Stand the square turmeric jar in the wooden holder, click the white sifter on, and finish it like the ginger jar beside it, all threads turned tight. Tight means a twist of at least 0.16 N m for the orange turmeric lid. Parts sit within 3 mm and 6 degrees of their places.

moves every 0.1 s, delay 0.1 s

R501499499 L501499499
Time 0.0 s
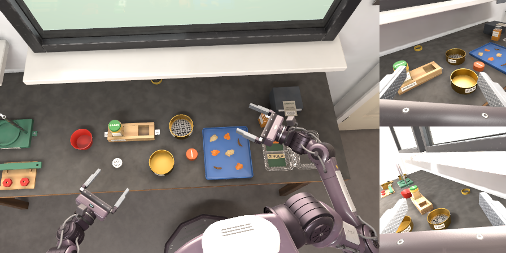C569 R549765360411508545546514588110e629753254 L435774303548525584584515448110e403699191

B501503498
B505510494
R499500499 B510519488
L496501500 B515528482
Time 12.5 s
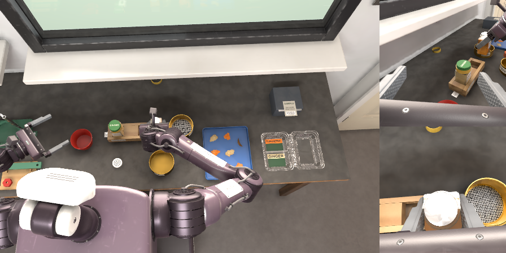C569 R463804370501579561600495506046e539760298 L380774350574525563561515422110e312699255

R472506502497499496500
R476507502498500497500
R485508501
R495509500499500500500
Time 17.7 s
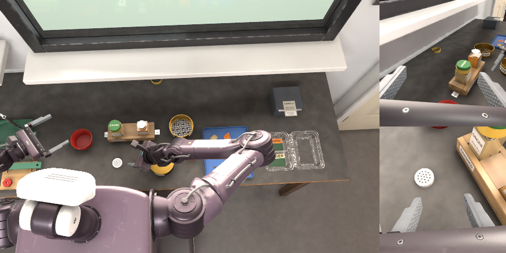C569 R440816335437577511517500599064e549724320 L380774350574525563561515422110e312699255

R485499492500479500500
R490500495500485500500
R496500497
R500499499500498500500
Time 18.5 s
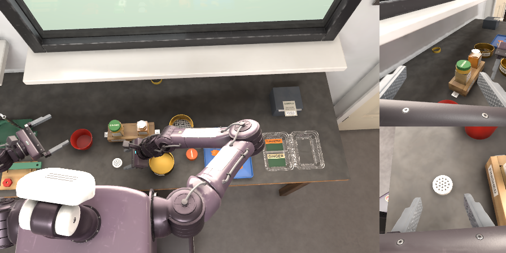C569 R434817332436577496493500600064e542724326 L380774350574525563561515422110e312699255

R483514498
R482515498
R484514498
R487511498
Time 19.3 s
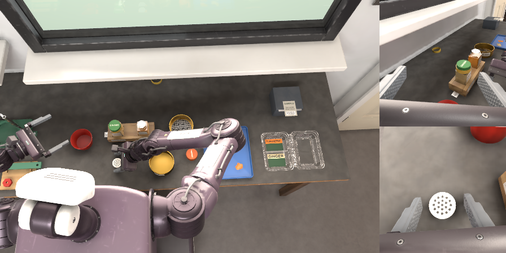C569 R422826332436577496493500600064e531733330 L380774350574525563561515422110e312699255

hold
R501499499500500501466
hold
R501500499500500500500
hold
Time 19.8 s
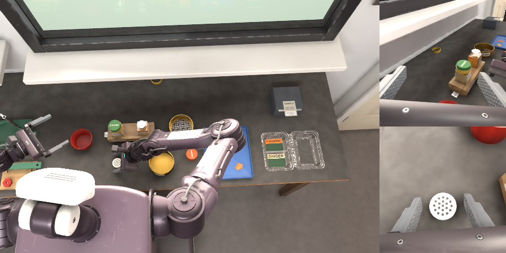C569 R422826332435576496493500600051e531733330 L380774350574525563561515422110e312699255

hold
hold
hold
hold
R501489500
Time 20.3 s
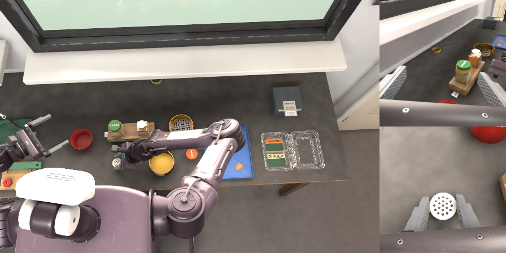C569 R422826332436576496493500600040e531733330 L380774350574525563561515422110e312699255

R501479500
R501470501500502500500
R504464504500504500500
R512460514500507500500
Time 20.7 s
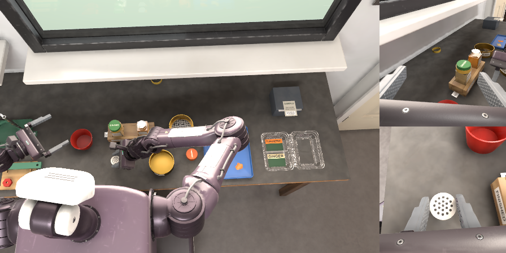C569 R423814333435576498497500600040e535727330 L380774350574525563561515422110e312699255

R520459525500510500500e523473494
R528463534500511500500
R533470541500512500500
R533479543500512501500
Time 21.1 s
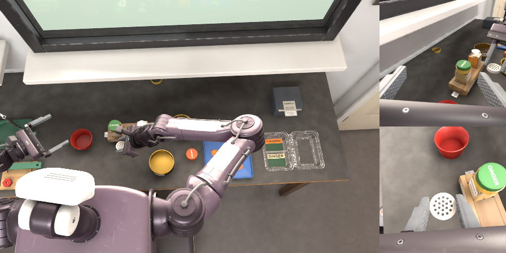C569 R434798347436576509514500599040e546716325 L380774350574525563561515422110e312699255

R532487542500511500500
R526495534500509500500
R518501524500507500500
R509502512
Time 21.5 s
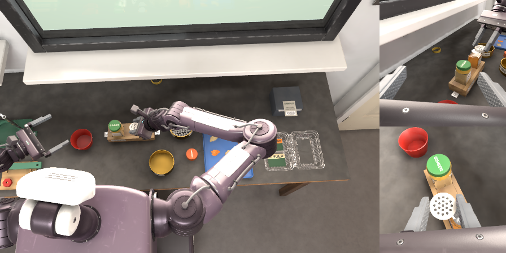C569 R445795363438576517527500596040e552714321 L380774350574525563561515422110e312699255

hold
hold
hold
hold
R501500499
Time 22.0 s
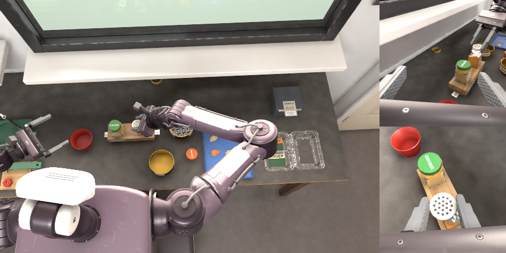C569 R445795364438576518528500596040e552714321 L380774350574525563561515422110e312699255

R503500501498500501500
R506500504495500502500
R508502506493500502500
R509504507491500503500
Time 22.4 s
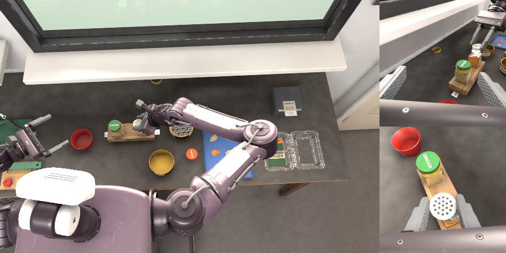C569 R447796366436576513528507596040e551714321 L380774350574525563561515422110e312699255

R508506506493500502500
R504508503496500501500
R502507500
R501505499
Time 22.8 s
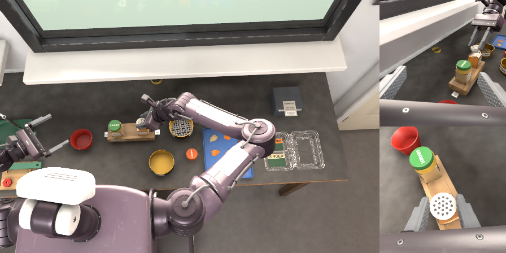C569 R449799368435576507528515595040e550715322 L380774350574525563561515422110e312699255

R500503498
R500502497
R500501497
R500500497501500500500
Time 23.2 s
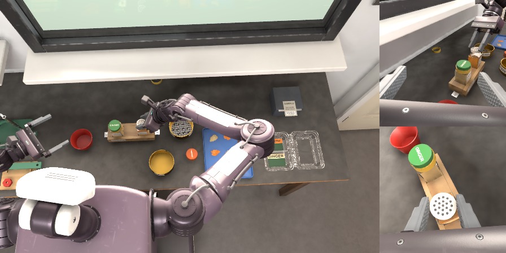C569 R449800367435575507528515595040e550715322 L380774350574525563561515422110e312699255

R501501496503500499500
R501502497505500499500
R501502499507500498500
R501502499507500498500
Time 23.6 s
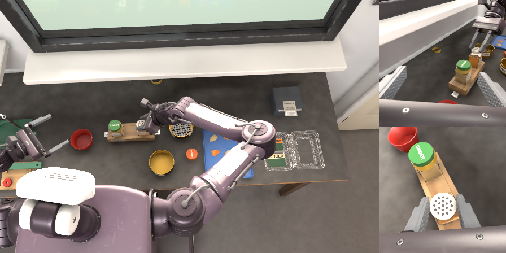C569 R449801367436576513528507596040e551716321 L380774350574525563561515422110e312699255

R501503499506500498500
R501504500504500499500
R501505499502500499500
R502507499
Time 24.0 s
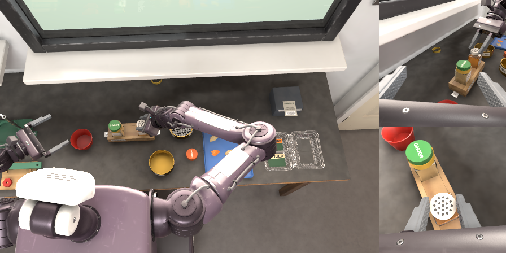C569 R449802367437576518528500596040e551716320 L380774350574525563561515422110e312699255

R502509499
R502511499
R502512499
hold
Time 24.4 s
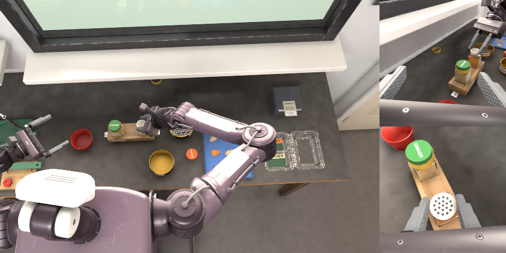C569 R449803367437575519528500596040e551717320 L380774350574525563561515422110e312699256

R502508498e497498504
R502503498
R502500498
hold
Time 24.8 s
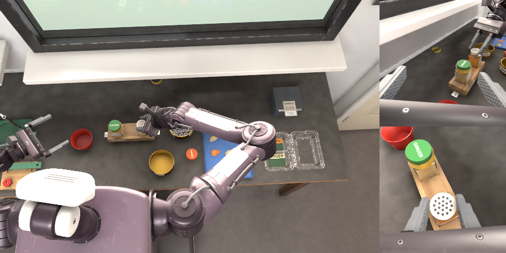C569 R449803367438576518528500596040e551716321 L380774350574525563561515422110e312699255

hold
hold
hold
R502500498500500500530
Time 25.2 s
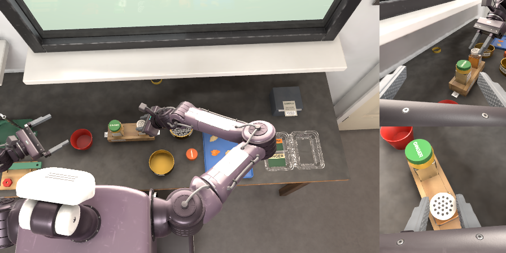C569 R449803367438576518528500596040e551716321 L380774350574525563561515422110e312699255

hold
hold
R501500499
hold
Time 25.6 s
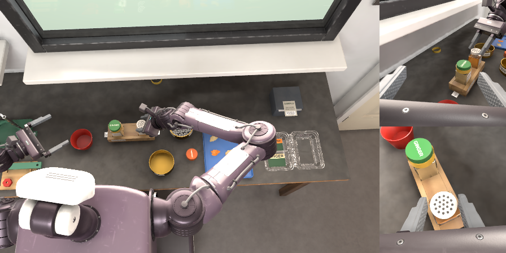C569 R449803367438576518528500596061e551716321 L380774350574525563561515422110e312699255

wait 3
R501499499
hold
hold
R507492497
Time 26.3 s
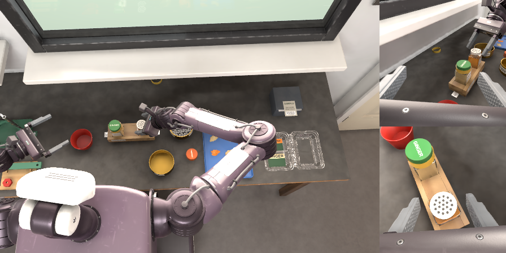C569 R449803367438576518528500596070e551716321 L380774350574525563561515422110e312699255

R515486493
R525487488499500498500
R534493483498500495500
R544503478496500488500
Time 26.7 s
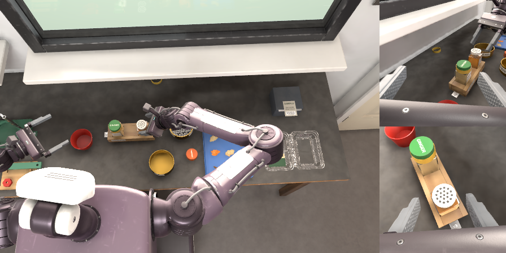C569 R457798363440578518528500596070e559711313 L380774350574525563561515422110e312699255

R553512474494499480500
R558518472493499475500
R558522471492499473500
R557522472492500475500e497494505
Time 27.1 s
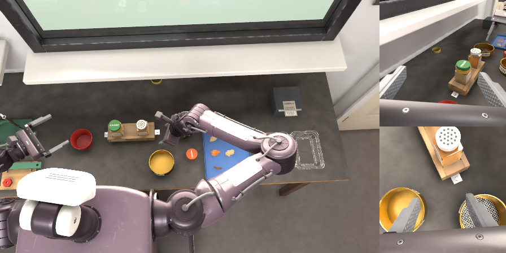C569 R481804352466594510528500596070e562708309 L380774350574525563561515422110e312699255

R553521474493500477500
R543516479495499482500
R530512485496500487500
R516506492498500493500
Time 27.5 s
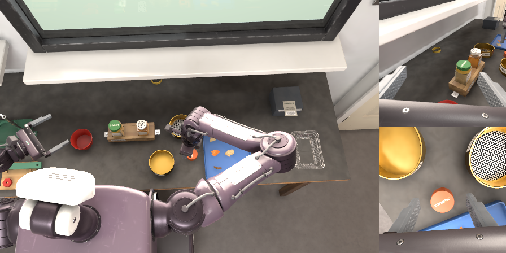C569 R501812342496600501527500596070e561707310 L380774350574525563561515422110e312699256

hold
hold
R500500499
hold
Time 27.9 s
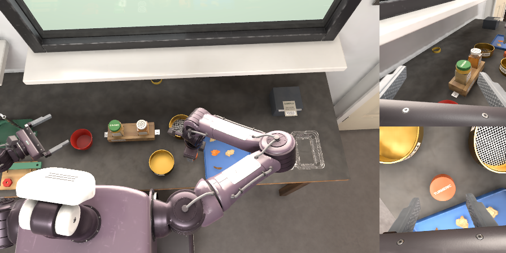C569 R504813341500600500527500596070e561707310 L380774350574525563561515422110e312699256

hold
R500500499
R499500499
hold
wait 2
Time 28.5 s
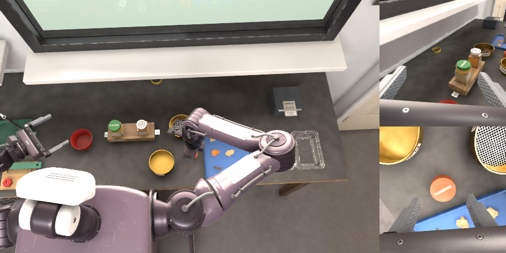C569 R504813341500600500527500596070e561707311 L380774350574525563561515422110e312699256

R500509499
R500519500
R500524500500500499500
R500524500
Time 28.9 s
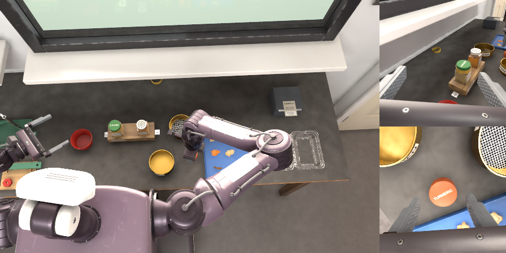C569 R503820342500600500527500596070e559710313 L380774350574525563561515422110e312699256

R500519500
R500514499
R501507499
hold
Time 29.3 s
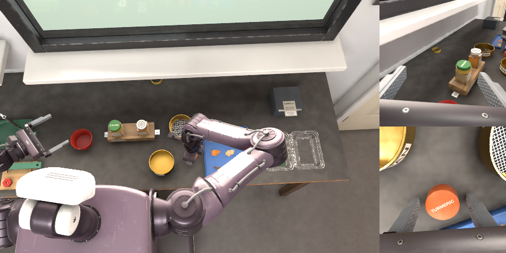C569 R503827342500600500527500596070e557713315 L380774350574525563561515422110e312699256

hold
R500500499500500500472
hold
hold
hold
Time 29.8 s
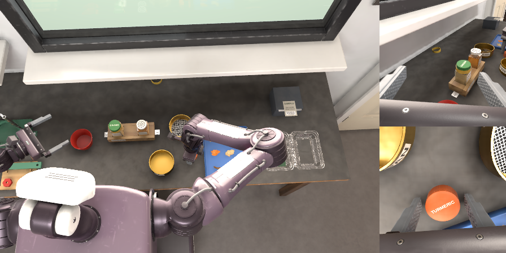C569 R503827342500600500527500596057e557713315 L380774350574525563561515422110e312699256

hold
hold
hold
R501499499500500500493
R501499499500500500504
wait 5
R500490499
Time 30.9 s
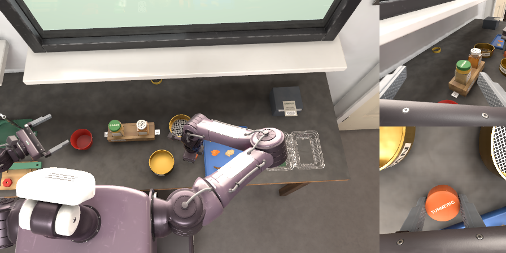C569 R503827342501600500527500596048e557713315 L380774350574525563561515422110e312699256

R500480499
R499472500500499500500e506485497
R497467502500497500500
R486464507500493500500
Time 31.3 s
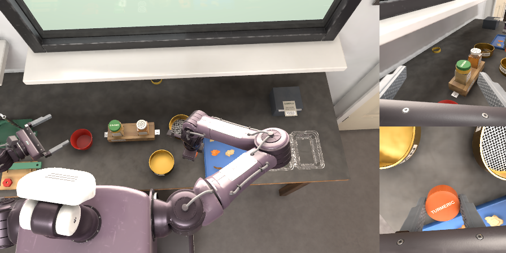C569 R503815342500600500525500597048e559708313 L380774350574525563561515422110e312699255

R473464514500488500500
R462469520499485500500
R455474524499485500500
R452479525500485500500
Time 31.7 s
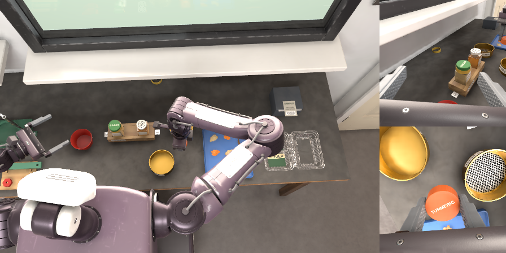C569 R487802351500600500504500600048e549703325 L380774350573525563561515422110e312699255

R452482525500485500500e456490533
R454486524501485500500e453490529
R457490522501487500500e453485524
R466495517500490501500e463488516
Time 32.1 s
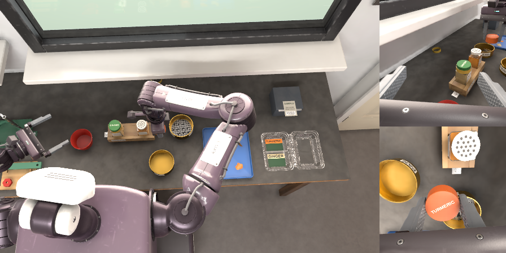C569 R466796361501600500482501598048e529698337 L380774350574525563561515422110e312699255

R477498512500493501500e473497510
R489500505501496501500e485500505
R498500501e494500502
hold
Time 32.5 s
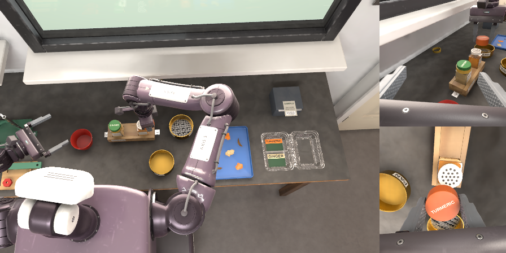C569 R459795365500600500475500597048e522696340 L380774350574525563561515422110e312699256

R502499499500500500500
R500500499
R493500502498500499500
R487501504495500498500
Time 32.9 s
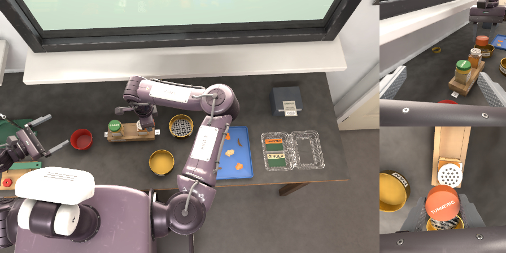C569 R458795365501600499475502597048e520697340 L380774350574525563561515422110e312699256

R484503505494500498500
R484506505495500499500
R490508503497500499500
R497508501
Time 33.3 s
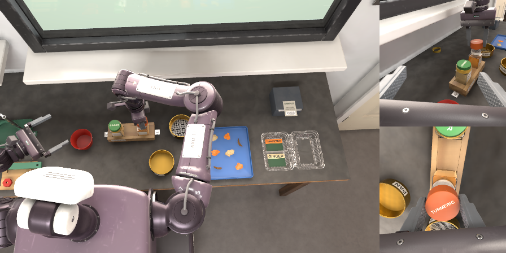C569 R451798368504600491475510596048e509699343 L380774350574525563561515422110e312699256

R501506499
R502505498
R502503497
R501502496
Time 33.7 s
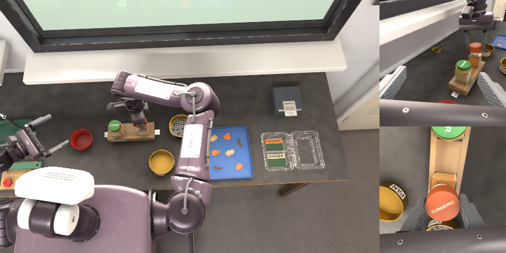C569 R451801367504600491475510596048e508701343 L380774350574525563561515422110e312699256

R501501496
R502501496502500501500
R502502497504500501500
R502504498505500501500
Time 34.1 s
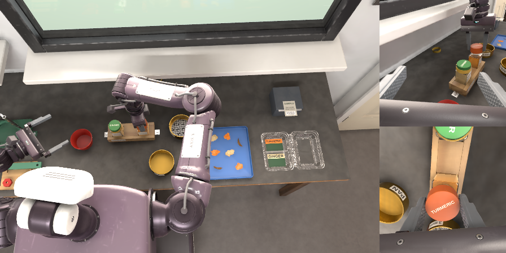C569 R451801366503600493475507597048e510701343 L380774350574525563561515422110e312699256

R501504500505500501500
R501504501504500501500
R501505500
R501505499
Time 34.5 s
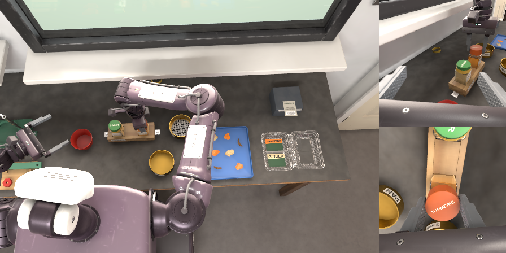C569 R451803367501600500475501597048e512701342 L380774350574525563561515422110e312699256

R501503499
hold
hold
hold
R502502499500523501500
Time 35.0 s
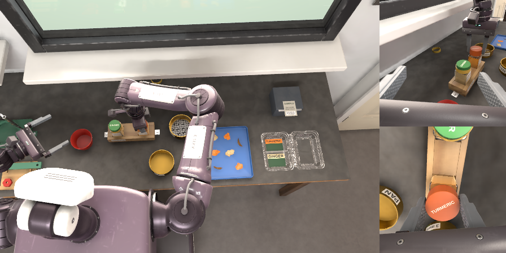C569 R451804367501600500475500597048e512702342 L380774350574525563561515422110e312699256

R501501499500546501500
R501501499500553501500
R501501499500554500500
R501501499501554500500
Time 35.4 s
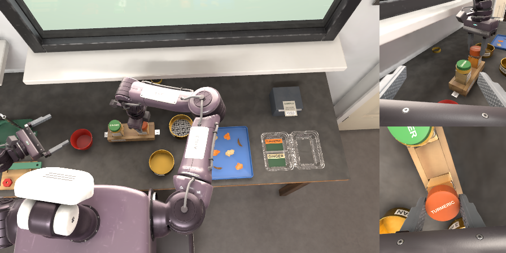C569 R451804367500600499539500592048e514708342 L380774350574525563561515422110e312699256

R502501499501554500500e500505500
R502501499501554500500e500502500
R502501500501554500500e498499501
R502501500500554500500e497500501
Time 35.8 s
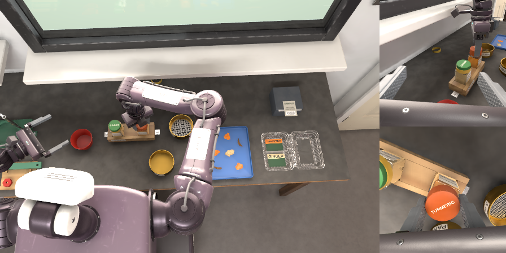C569 R451804366500600500594500535048e515709342 L380774350574525563561515422110e312699255

R502501500500554500500e497499501
R502501499500554499500
R502501499500555499500e498502500
R503501499500554499500e498501500
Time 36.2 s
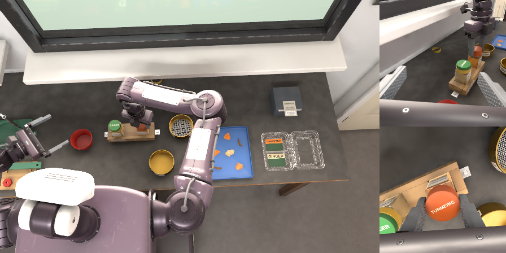C569 R450804366500600500589500454048e515709342 L380774350574525563561515422110e312699255

R503501499500553499500e496500501
R503501499500554499500e496501501
R503501499500554499500e496501501
R503501499500554499500e496500501
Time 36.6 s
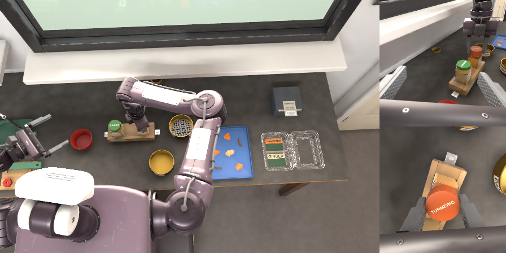C569 R450804367500600500537500407048e515709342 L380774350574525563561515422110e312699255

R503501499500554499500e496500501
R503501499500554499500e498502500
R503501499500554499500e498503500
R503501498500554500500e497501501
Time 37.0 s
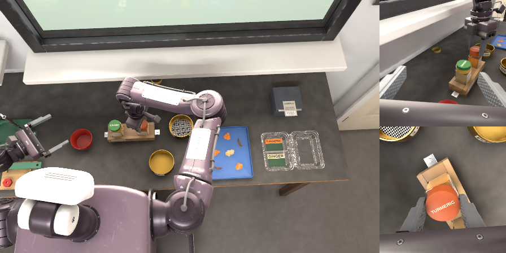C569 R450805367500600500447500415048e515710342 L380774350574525563561515422110e312699255

R503501498500554500500
R503501498499554500500e500510499
R503501498499550500510
R503501498499531499500
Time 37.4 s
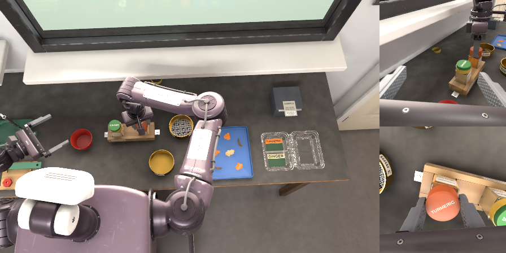C569 R450805367499600500404500471048e516712341 L380774350574525563561515422110e312699255

R502501498499511499500
hold
R501499499500496500500
R501499499500477500500
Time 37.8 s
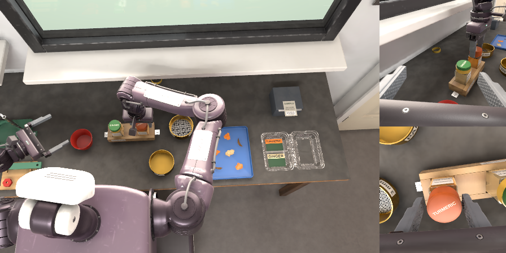C569 R451805366500600500400500498058e516714341 L380774350574525563561515422110e312699255

R501499500500457500500e496490502
R501499499500449501500
R501499499500448501500e495486503
R501499499500447500500
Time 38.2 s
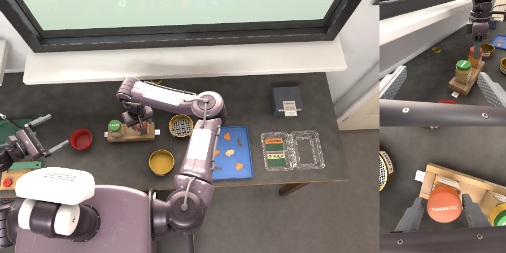C569 R451805366500600500421500439058e515709342 L380774350574525563561515422110e312699255

R500499499500447500500
R500499499500448500500
R501499499500448500500e493487502
R501500499500447500500
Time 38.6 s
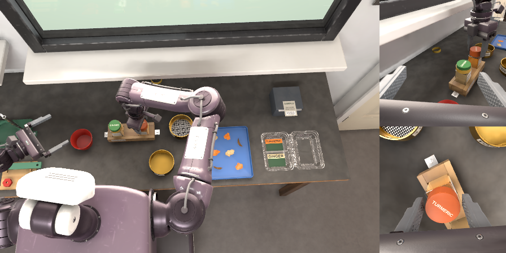C569 R451805367500600500490500400058e512703342 L380774350574525563561515422110e312699255

R501500499500447501500e492485501
R502499499500447501500
R502499499500448500500
R501499499500448500500
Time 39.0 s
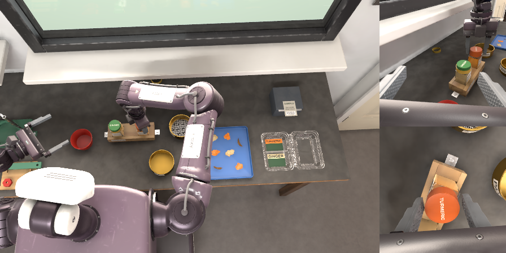C569 R451805367500600499566499425058e510697343 L380774350574525563561515422110e312699255

R500499499500448500500e488485500
R501499499500447501500
R501499499500447501500e495491499
R501499499500448500500e496497500
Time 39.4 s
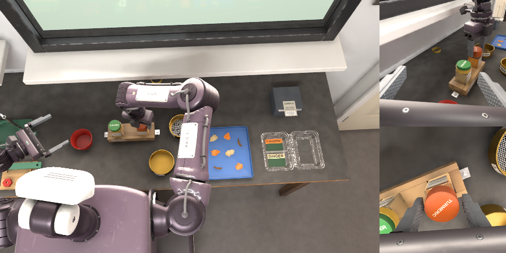C569 R451805367500600499600500497058e506691342 L380774350574525563561515422110e312699255

R501500499500448500500e498499500
R501500499500448501500e501502500
R501499499500448500500e500500500
R501499499500447500500e497501501
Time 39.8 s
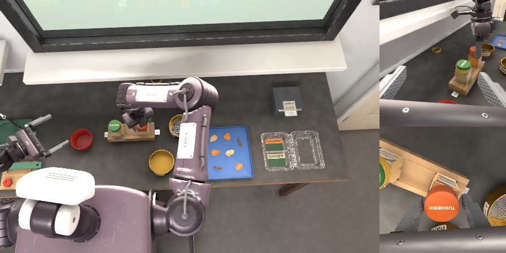C569 R451805366500600499578500563058e506691342 L380774350574525563561515422110e312699255

R501500499500447500500e499504501
R501500499500448501500e499501500
R501499499500448501500e499500500
R501499499500447500500e499503501
